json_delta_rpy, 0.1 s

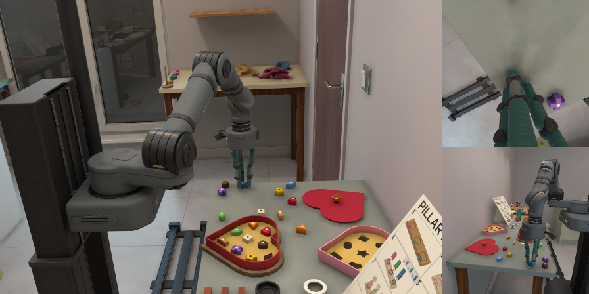R 371 361 22, 0 0 -100, 25 -97 0, 24. Base. Camera 404 -950 696, -7 92 -38, 100 6 -6

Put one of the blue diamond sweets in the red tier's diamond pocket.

{"arm": {"position": {"x": -0.5, "y": -3.6, "z": 10.0}, "rotation": {"roll": 0.0, "pitch": 0.0, "yaw": 0.3}, "grip": 0.16}}
